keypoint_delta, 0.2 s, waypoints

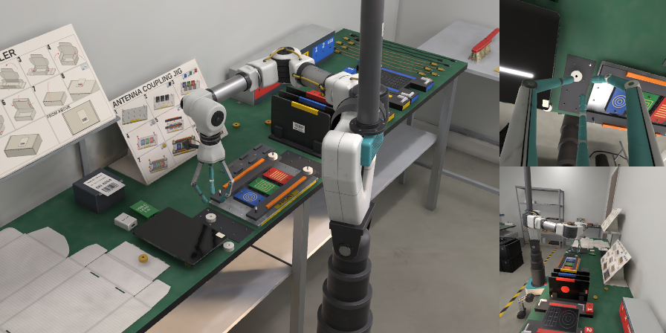R -118 1299 1805, 0 100 1, 81 -1 59, 41, tips 0 -27 199, 23 13 199, -23 14 199. Base. Camera 1368, 0 55 84, 100 0 0

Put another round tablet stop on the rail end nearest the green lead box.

R492504487502500503495501497i500500500m500500499 B500500500
